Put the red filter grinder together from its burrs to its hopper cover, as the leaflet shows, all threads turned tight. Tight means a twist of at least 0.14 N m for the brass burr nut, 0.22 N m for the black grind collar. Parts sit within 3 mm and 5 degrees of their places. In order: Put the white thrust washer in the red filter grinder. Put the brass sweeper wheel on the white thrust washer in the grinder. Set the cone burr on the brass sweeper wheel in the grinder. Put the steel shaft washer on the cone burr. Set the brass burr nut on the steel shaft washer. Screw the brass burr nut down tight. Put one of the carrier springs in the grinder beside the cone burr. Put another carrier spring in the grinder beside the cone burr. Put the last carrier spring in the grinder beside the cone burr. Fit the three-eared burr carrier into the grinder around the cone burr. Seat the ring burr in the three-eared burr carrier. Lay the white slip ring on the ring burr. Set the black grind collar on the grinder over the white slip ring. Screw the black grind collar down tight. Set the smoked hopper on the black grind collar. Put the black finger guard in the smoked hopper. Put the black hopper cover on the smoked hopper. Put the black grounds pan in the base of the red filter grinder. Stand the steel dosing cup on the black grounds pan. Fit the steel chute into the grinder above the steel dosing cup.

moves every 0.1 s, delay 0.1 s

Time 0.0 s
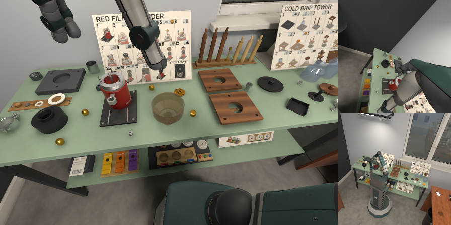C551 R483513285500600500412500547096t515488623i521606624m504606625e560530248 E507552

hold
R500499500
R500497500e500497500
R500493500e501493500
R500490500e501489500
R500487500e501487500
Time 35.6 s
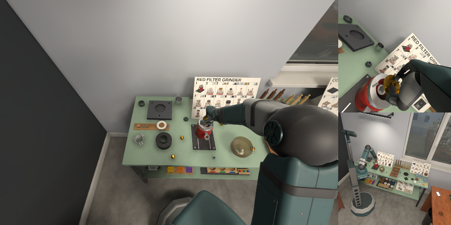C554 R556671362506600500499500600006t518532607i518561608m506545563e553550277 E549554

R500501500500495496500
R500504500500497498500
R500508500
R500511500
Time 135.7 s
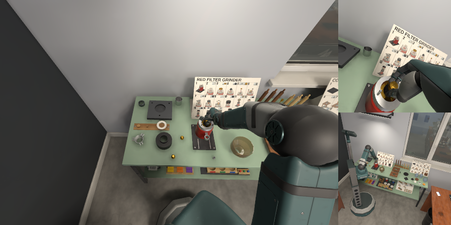C554 R554672361478597509537500593014t508534623i524559625m506566625e554550277 E549554

R505499498505514510500t518533485i497486494
R505500498505513510500
R505500498505511509500t520533485i497484494
R505500497504508506500
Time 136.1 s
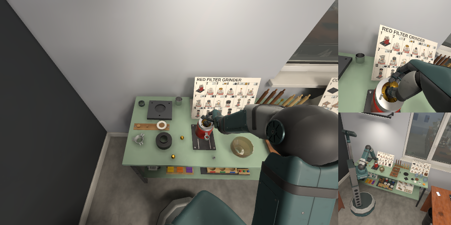C554 R554672361468593519552500586013t514534623i524559625m506567625e555551277 E549554

R505500494501505504500t495522488m499482493
Rt495515492
Rt495505497i498492496m500491496
R500503494t491487504i499503499m501501499
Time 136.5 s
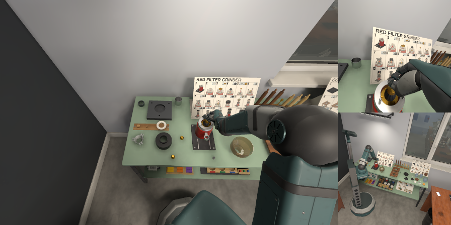C554 R555671362464590526558500581000t525551618i524558625m505561624e555551277 E549554

Rt490474507i500511501m501508501
Rt489472507m501509501
Rt487468507i500508501m501509501
Rt487475502m500504500
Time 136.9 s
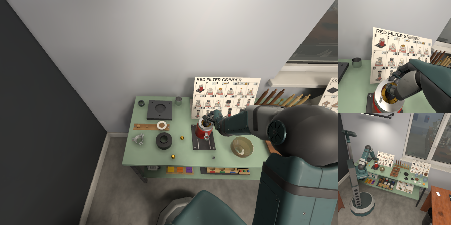C554 R555671362464590526558500581022t520531623i524568625m506569625e555550277 E549554

R502501500t496492500m500501500
Rt501502500m500499500
Rt503507500
Rm500499500
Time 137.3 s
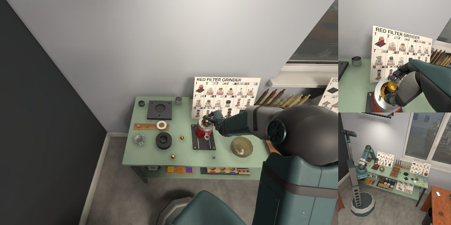C554 R555672361464590525558500581036t513519624i524570625m506571625e555551277 E549554

hold
Rt501501500
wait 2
R499499500500492493500
R498499501499484485500
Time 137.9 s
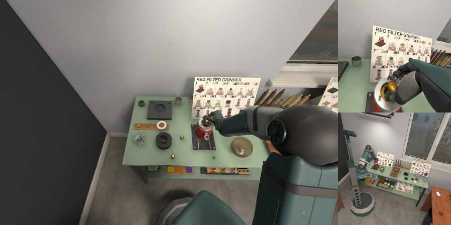C554 R555672361464590525558500581032t515523624i524570625m506570625e555551277 E549554

R497499501497476479500
R496500501496471474500
R495499501497468472500
R494499500497467472500
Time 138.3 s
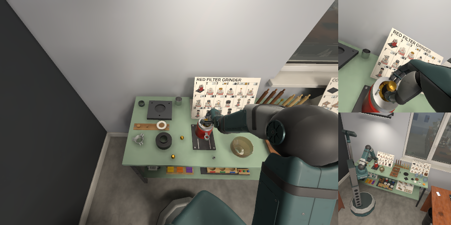C554 R555672361486598513527491596032t515523624i524570625m506570625e554550277 E549554

R495500500497467473500
R496501500497469474500
R496501499498475479500
R497501498499482485500t500505500i500496500m500495500
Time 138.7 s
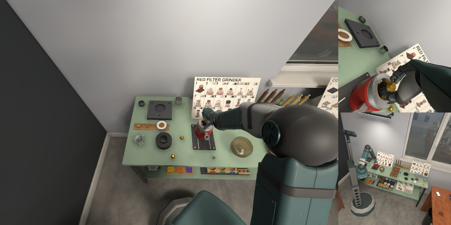C554 R554672361522597511475494597032t515523624i524570625m506570625e552550277 E549554

R499500499500490492500
Ri500496500m500495500
Rt500504500i500496500m500500499
Rt500504500i500496500m500501500
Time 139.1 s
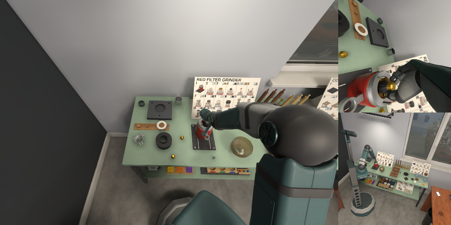C554 R554672361533593516458500591024t515528624i524566625m507566626e551550277 E549554

Rt500504500i500496500
Rt500500499i501500500
Rt501511497i499495498m500494498
Rt502522492i498489496m499489495
Rt503531487i497485494m499485493
Ri498485495m499486494
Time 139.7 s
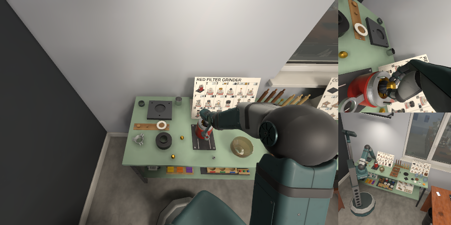C554 R554672361533593515459500591017t516532624i524563625m506566625e551550277 E549554

hold
Rt503528488
Rm500486494
Rt502528488
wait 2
R500499500499503503500t502531486i497484494m498484494
R500499501498507506500
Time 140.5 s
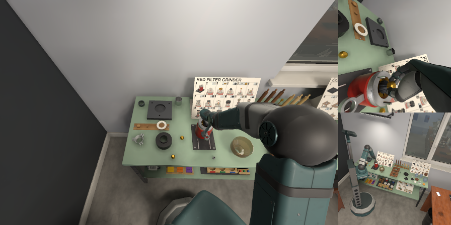C554 R554672361533593515459500591016t516533623i524562625m507565625e551550277 E549554

R501499501497510508500m499484493
R502498502497512509500
R502498502497513510500t504528488i498486495m500486494
R502498501498514510500t503523491i498489496m499489495
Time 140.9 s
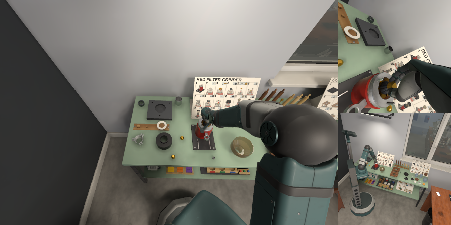C554 R554672361522597506474500597015t514532624i524561625m507565625e552550277 E549554

R503498501498514510500t505527489i498488496m499488495
R503498501499514510500t506530487i497487495m499485494
R503498501499515510500t508532485m499484493
R504498500500515510500
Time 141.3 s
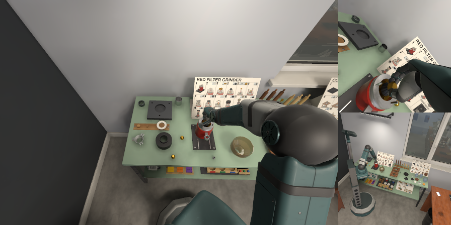C554 R554672361508600501495500600015t512533623i524559624m507565625e553551277 E549554

R504498500501515510500
R504498500501515510500t510531486
R505499500501515510500
R505499499502515510500
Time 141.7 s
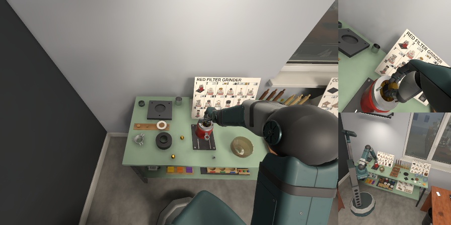C554 R554672361493600502516500599014t509533623i523558624m507567625e553551277 E549554

R505499499503515511500t514532485m498481492
R505499498503515511500
R505499498504515511500
R505499499505514511500t516530486i497487494
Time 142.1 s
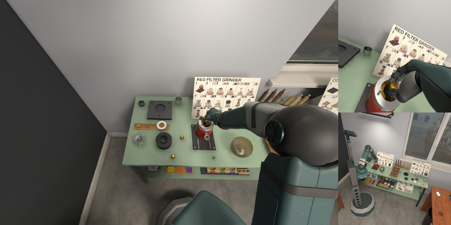C554 R554672361478597509537500593014t508534622i524559625m506567625e554550277 E549554

R505499498505514510500
R505500498505513510500
R505500498505511508500t519530486i496485493
R505499496504508506500t507530486i497485494m500479492
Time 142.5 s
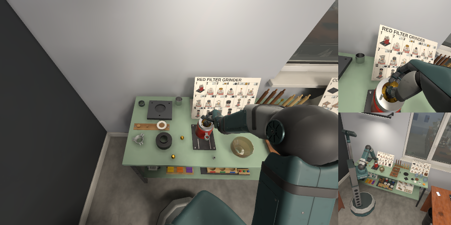C554 R554672361467592521553500585009t521537622i524557624m505566624e555551277 E549554

Rt495518492i498489496m500484494
R501501494500502501500t496512494
R500502494t495503499i498492497m499491496
R500502494499500500500t491486505i500503500m500501499
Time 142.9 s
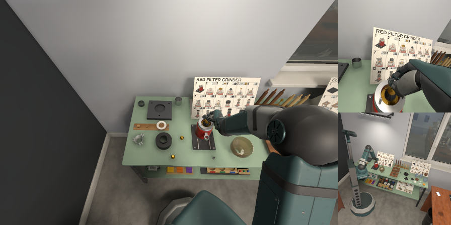C554 R555671362464590526558499581000t525552617i524559624m506561625e555551277 E549554

Rt490473507i500510501m501507501
Rt490472507i501510501m501509501
Rt488469507m501508501
Rt490478503
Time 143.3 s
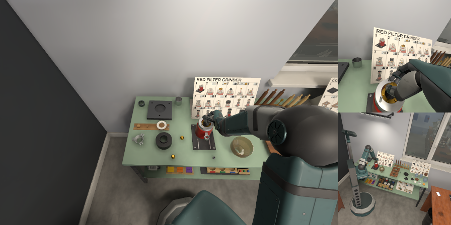C554 R555671361464590526558500581023t519531623i524568625m507569626e555550277 E549554

R502501500t497494501i500501500m500501500
Rt501502500m500499500
Rt502506499m499498499
hold
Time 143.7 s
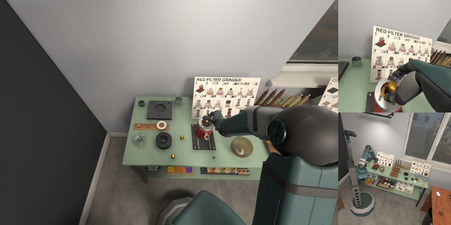C554 R555672361465590525558500581035t514521625i524570625m507571626e555551277 E549554

R500500500t501502500m500499500
hold
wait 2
R500494500
R500489500
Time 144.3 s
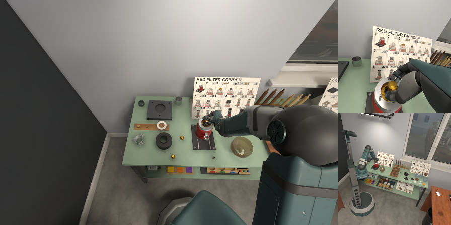C554 R555672361465590525558500582031t515524625i524570625m507570626e555551277 E549554

R500487499
R500488499
R500493500
hold
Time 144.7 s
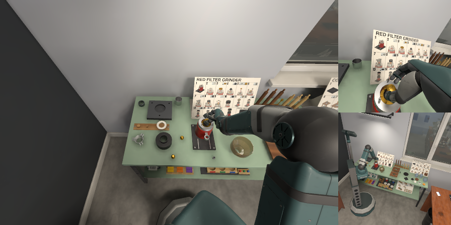C554 R555667361465590525558500582031t515524625i524570625m507570626e555548274 E549554

hold
hold
Rt500499500i500502501m500499499
Rt500492501i499511502m499491494
Rt500479502i497523502m498478478
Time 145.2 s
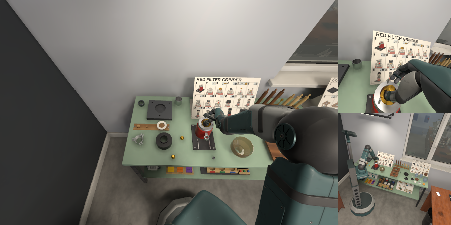C554 R555666361465590525558500582031t515524625i524570625m507570625e555547274 E549554

Rt500470499i495527499m499477463
Rt501472497i495525496m502483459
Ri494515496m502493474
Rt500491498m500500487
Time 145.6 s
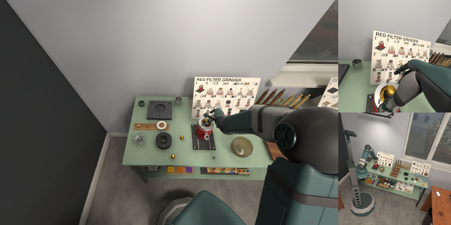C554 R555666361465590525558500582064t515493624i519601625m506544584e555547274 E549554

Rm500500495
Rm500501496
hold
Rm500500499
Rt500502501i499496501
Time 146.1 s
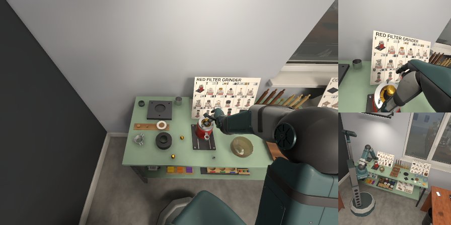C554 R555666361465590525558500582073t515487623i516606624m506544574e555547274 E549554

R501497496499499499500t500512502i499482499
R503492490499498497500i500483498
R504492485499496496500t500513500i500486493
R505495482498495495500t500510496i501487484
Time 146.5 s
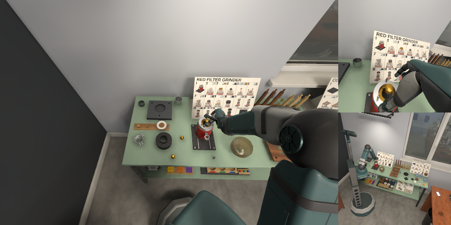C554 R556664358467591524556499583053t515498625i515588623m506544574e555546272 E549554

R505500481497495494500t500509491i501489486
R505501482497495494500t501512483i502490490
R505502482498495494500t501509485i501495497
R505503481498495495500t501511490i501495500
